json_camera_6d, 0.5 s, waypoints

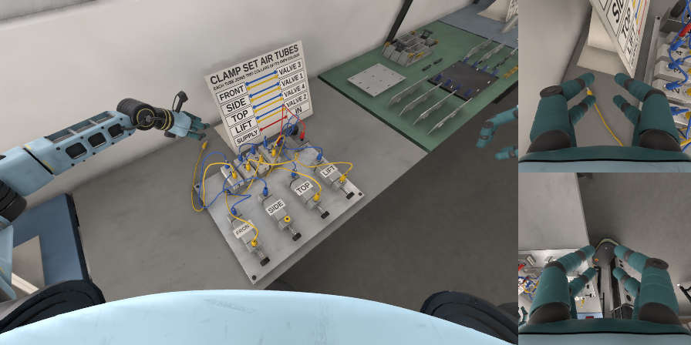R 555 -62 471, -12 60 79, 54 71 -45, 25, tips 19 -20 131, 19 21 131, -19 20 131, -19 -21 131. L -203 -156 694, 44 -6 90, 77 54 -34, 26, tips 19 21 131, 19 -21 131, -19 -21 131, -19 21 131. Base. Head 2 57. Camera 651, 0 -54 -84
{"right": {"position": [0.555, -0.062, 0.471], "rotation": [0.831, -0.375, 0.411, 0.542, 0.709, -0.451], "gripper": 0.025, "thumb": [0.019, -0.020, 0.131], "index": [0.019, 0.021, 0.131], "middle": [-0.019, 0.020, 0.131], "ring": [-0.019, -0.021, 0.131]}, "left": {"position": [-0.203, -0.156, 0.694], "rotation": [0.461, -0.842, -0.281, 0.771, 0.537, -0.344], "gripper": 0.026, "thumb": [0.019, 0.021, 0.131], "index": [0.019, -0.021, 0.131], "middle": [-0.019, -0.021, 0.131], "ring": [-0.019, 0.021, 0.131]}, "base": [0.000, 0.000, 0.000], "head": [0.027, 1.002]}

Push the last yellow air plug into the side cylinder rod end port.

{"right": {"position": [0.555, -0.062, 0.471], "rotation": [0.831, -0.375, 0.410, 0.542, 0.709, -0.451], "gripper": 0.025, "thumb": [0.019, -0.020, 0.131], "index": [0.019, 0.021, 0.131], "middle": [-0.019, 0.020, 0.131], "ring": [-0.019, -0.020, 0.131]}, "left": {"position": [-0.229, -0.138, 0.758], "rotation": [0.178, -0.850, -0.496, 0.929, 0.311, -0.199], "gripper": 0.026, "thumb": [0.019, 0.021, 0.131], "index": [0.019, -0.021, 0.131], "middle": [-0.019, -0.021, 0.131], "ring": [-0.019, 0.021, 0.131]}, "base": [0.000, 0.000, 0.000], "head": [0.027, 1.002]}
